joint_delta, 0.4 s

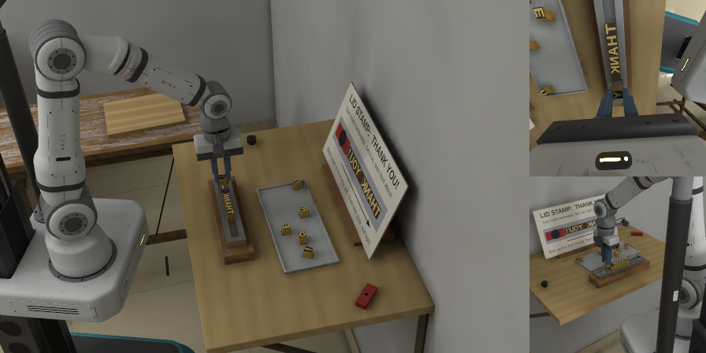R joints -31 4 127 0 49 -77, 381 189 93, 1 0 -100, -95 -31 0, 17. Torso joints 413. Camera 725 -1154 1242, -13 75 -64, 99 13 -5

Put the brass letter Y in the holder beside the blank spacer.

R503510505505486489483
